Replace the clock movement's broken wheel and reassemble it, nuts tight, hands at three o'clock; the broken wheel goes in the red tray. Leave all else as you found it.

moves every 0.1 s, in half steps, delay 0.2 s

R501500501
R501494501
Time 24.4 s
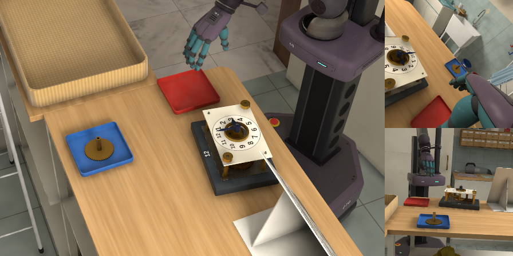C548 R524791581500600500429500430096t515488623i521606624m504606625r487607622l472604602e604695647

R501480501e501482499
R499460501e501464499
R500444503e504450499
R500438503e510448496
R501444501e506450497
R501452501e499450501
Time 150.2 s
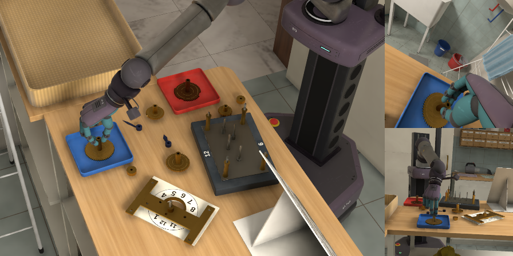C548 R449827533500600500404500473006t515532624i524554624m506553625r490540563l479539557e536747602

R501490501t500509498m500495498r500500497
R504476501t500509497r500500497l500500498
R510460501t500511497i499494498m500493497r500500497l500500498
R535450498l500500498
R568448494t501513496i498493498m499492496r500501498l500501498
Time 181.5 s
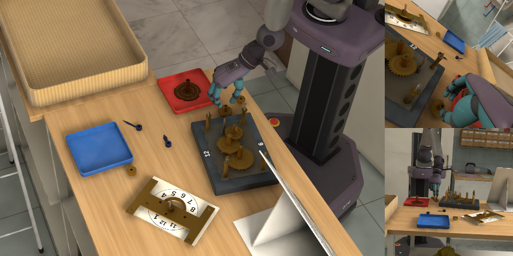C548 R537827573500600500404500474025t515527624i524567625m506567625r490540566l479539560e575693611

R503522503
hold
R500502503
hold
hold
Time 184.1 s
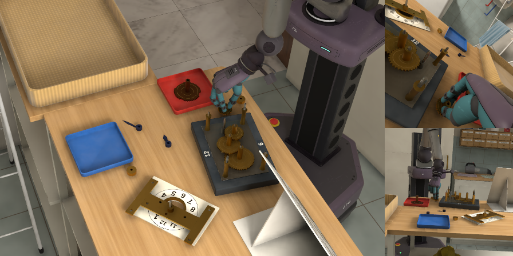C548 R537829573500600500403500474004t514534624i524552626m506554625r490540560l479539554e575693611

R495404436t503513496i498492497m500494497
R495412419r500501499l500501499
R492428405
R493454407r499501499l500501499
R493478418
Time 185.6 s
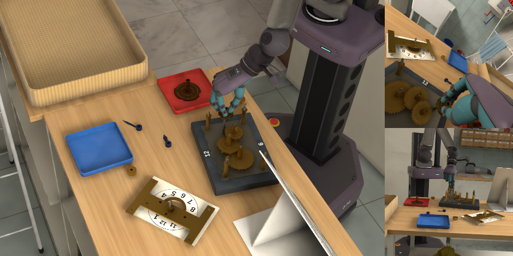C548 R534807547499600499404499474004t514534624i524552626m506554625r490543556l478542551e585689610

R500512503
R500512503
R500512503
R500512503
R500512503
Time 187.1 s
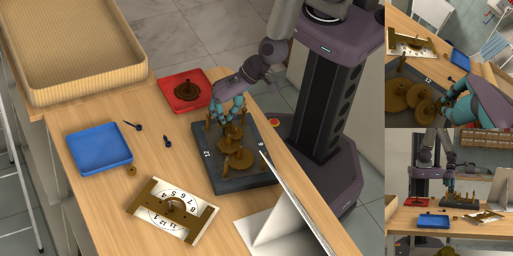C548 R534816547498600496404497474004t514534624i524552626m507554625r490543556l478542551e583693604

R500512503
hold
hold
hold
hold
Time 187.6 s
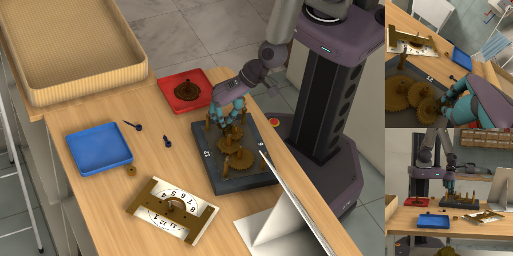C548 R534818547498600496404497474004t514534624i524552626m507554625r490543556l478542551e582694603

hold
Rt501506499i499496499m500498499
R500498503t500499500i500501500m500501500
Rt500498500i500502500m500502500
Rt500496500i500505500m500504500
Rt500489500i500518500m500513500r500498502l500499502
R500496503t501475499i500527499m500524500r500499504l500499503
R500484503t501476499i499524499m500523500r500498507l501497504
R500466503t500489500i499513499m500514500l501499505
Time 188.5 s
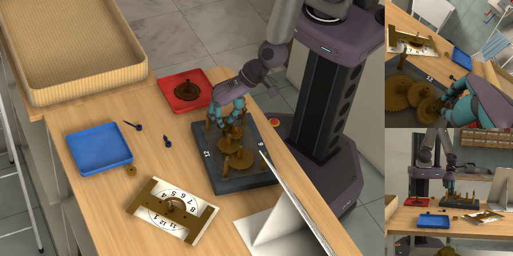C548 R534818547498600496404497474024t514525625i524565626m507564625r490542557l478541552e582694603

R500440500t500499500r500500503
R496422493500498500500r500500502l500500503
R477438461500486500500t500502500r500500502
R457470427503474500500l500500502
R442502399503464500500r500500502e433542468
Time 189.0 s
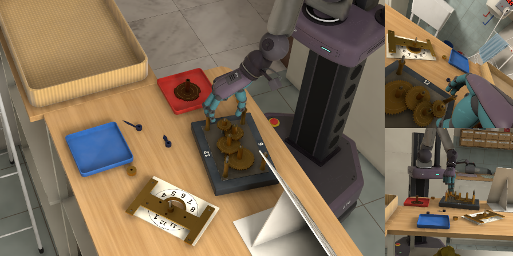C548 R534808546498600496404497473058t515510624i523583625m507583626r490541564l478539558e585689610

R436516388503460500500r500499501e419556463
R436520388500460500500e409566464
R436520388500458500500
R436520388500458500500
R435522386500458500500
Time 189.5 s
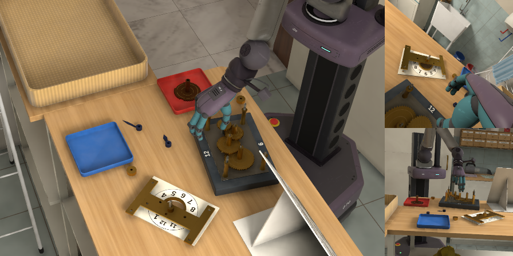C548 R522809523499600498414499448057t515511624i523583625m507583626r490540566l478539560e568701602

R436522385500458500500
R435522386500458500500
R436522388499460501500
R439524393499462501500
R451528413499468501500
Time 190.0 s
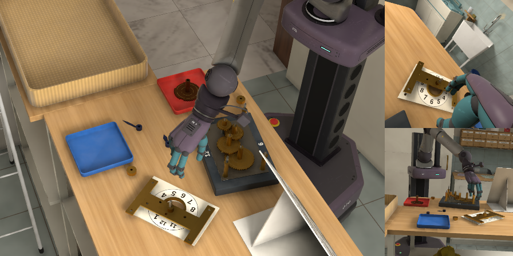C548 R508814497500600500435500424057t515511624i523583625m507583626r490540566l478539560e548727596

R465532438500478500500
R480524469500488500500
hold
R499502499499498501500
hold
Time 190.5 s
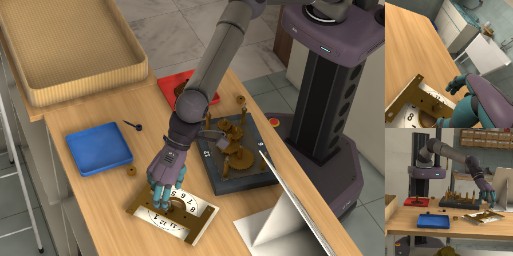C548 R499820482501600501451501413057t515511624i523583625m507583626r490540566l478539560e546749586

hold
hold
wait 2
R503496503
hold
hold
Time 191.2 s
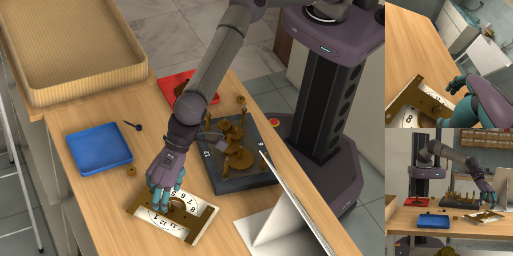C548 R499820482500600500451500413057t515511624i523583625m507583626r490540566l478539560e546749586

R500498503
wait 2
R503512503
R501526504
R501540504
R500542503e497532494
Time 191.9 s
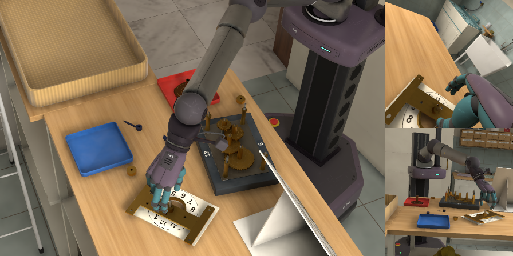C548 R499821482500600500451500413057t515511624i523583625m507583626r490540566l478539560e545750586

R500542503e496536496
R500540503
R500538503
R501536501
R503524503
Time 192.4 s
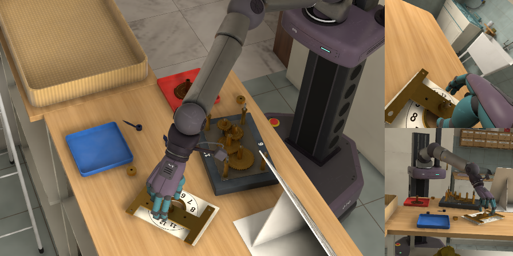C548 R499830482500600500451500413057t515511624i523583625m507583626r490540566l478539560e545756586

hold
R500500503
hold
hold
Rt500505500i500495500m500495500
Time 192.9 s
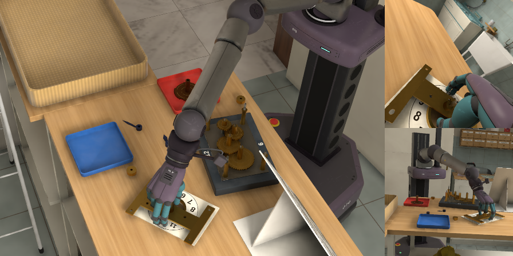C548 R499834482500600500451500413057t515511624i523583625m507583626r490540566l478539560e545758585

hold
Rt500505500i500495500m500495500
Rt500504500i500495500m500494500
Rt500504500i500495500m500494500
Rt500504500i500495500m500494500
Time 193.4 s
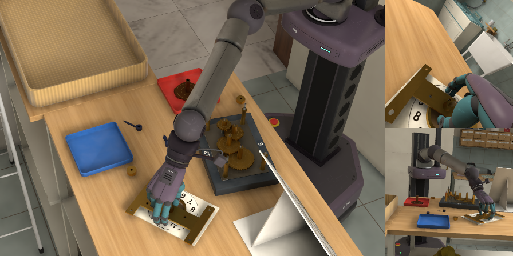C548 R499834482500600500451500413045t515516624i523577625m507577626r490540566l478539560e545758585

Rt500499500i500495500m500494500
Ri500498500m500499500
Rt501511498i500496499m499495498r500500499l501500499
Rt502523495i499492498m499491496r500500497l501500497
R501498504t502531492i499488497m499486495
R500494503t502529492i499488497r500500497l501500497
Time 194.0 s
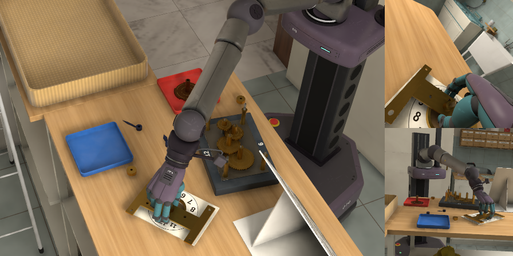C548 R499834482500600500451500413038t515519624i523572625m506572625r490540564l479539558e545758585

R500492503t503529492i499486497m500485495r500500497
R500486503l500500498
R500484503r500500497l500500498
R500484503
Rt502529492r500501497l500501498
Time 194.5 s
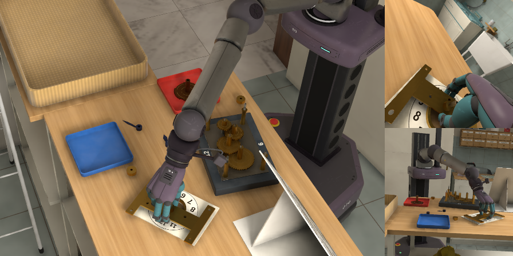C548 R499834482500600500451500413037t515519624i524571625m507572625r490540560l479539555e545757585

hold
hold
R504478504r500501499l500501498
R507462510
R523440528500512500500
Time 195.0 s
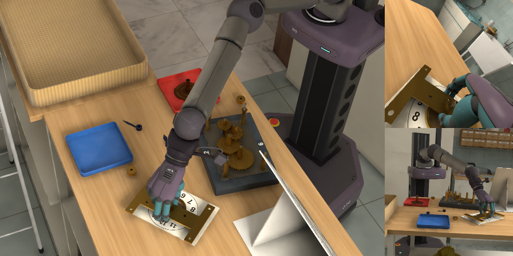C548 R499832482500600500451500413037t515519624i524571625m507572625r490541557l478541552e545756585

R542434549500524500500r499501499l500501500
R559428571499534499500
R566430584499540499500
R569430590500542497500e565356530
R570432591500542497500e577370527
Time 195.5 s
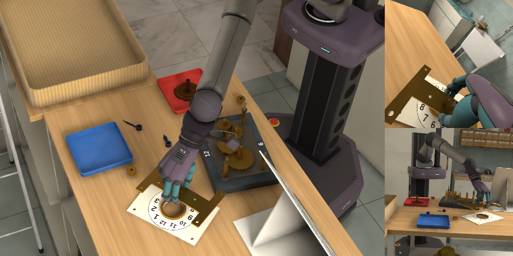C548 R509818494500600499434499425037t515519624i524571625m507572625r490542556l478542551e549730592

R570434591501544499500e582384530
R572440592501544499500
R578454595501544499500
R580472598500542497500
R582486599500542497500
